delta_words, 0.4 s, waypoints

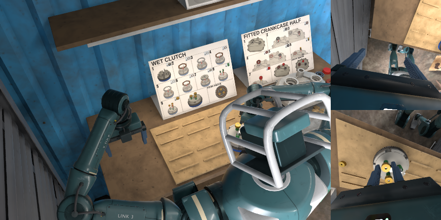R 301 1020 830, 0 100 0, -58 0 -82, 31. L -171 789 587, 1 100 1, 92 -1 39, 110. Base. Camera 1126, -4 73 69, 100 6 0

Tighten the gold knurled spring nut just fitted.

R right 0 ccw 52 close 1 L right 0
